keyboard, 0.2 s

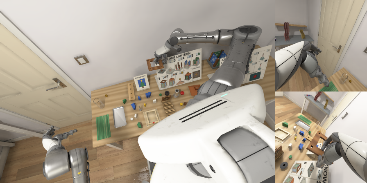R 69 744 680, 0 100 0, -99 0 -12, 9, tips 17 34 122, 18 70 123, 7 48 67, -11 47 60. L -486 596 151, -6 72 69, 99 11 -4, 104, tips 9 10 133, 25 -112 135, 6 -113 135, -11 -113 131. Base. Camera 1853, -13 86 50, 99 15 0

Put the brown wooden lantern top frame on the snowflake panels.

R> d1 f1 w1 x9 thumb 0 -1 0 L> d1 w1 B -30 -49 -1.3
